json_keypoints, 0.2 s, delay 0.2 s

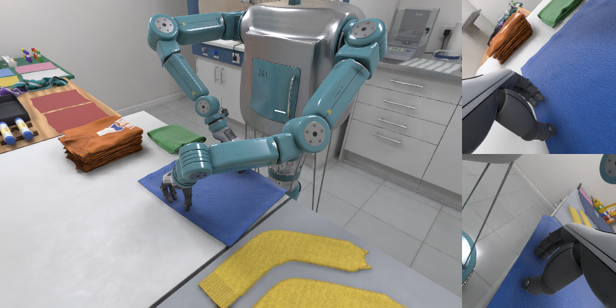R 310 7 837, 0 1 -100, -11 99 1, 46, tips 15 16 125, 21 77 125, 4 77 125. L 552 33 837, 0 0 -100, -11 99 0, 45, tips 15 -17 125, 21 -77 125, 4 -76 125. Base. Camera 826 552 1364, -57 -62 -54, -74 68 0
{"right": {"points": [310.4, 6.3, 957.4, 314.0, -25.4, 837.2, 306.8, 39.8, 837.7], "thumb": [15.1, 16.4, 124.6], "index": [21.3, 76.9, 125.4], "middle": [4.5, 77.1, 125.1]}, "left": {"points": [552.9, 32.9, 957.4, 548.8, 64.8, 837.3, 556.1, 0.4, 837.4], "thumb": [14.9, -16.5, 124.7], "index": [21.3, -76.6, 125.0], "middle": [3.9, -76.2, 125.2]}, "base": [0.0, 0.0, 0.000]}

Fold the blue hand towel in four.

{"right": {"points": [310.4, 6.0, 956.5, 313.0, -18.4, 836.3, 307.4, 32.3, 836.7], "thumb": [15.1, 24.6, 124.7], "index": [21.3, 68.7, 125.4], "middle": [4.4, 68.8, 125.2]}, "left": {"points": [553.0, 33.1, 955.7, 549.6, 57.8, 835.7, 555.3, 8.0, 835.8], "thumb": [14.9, -25.7, 124.8], "index": [21.2, -68.6, 125.3], "middle": [3.9, -68.1, 125.2]}, "base": [-0.2, 0.0, 0.000]}
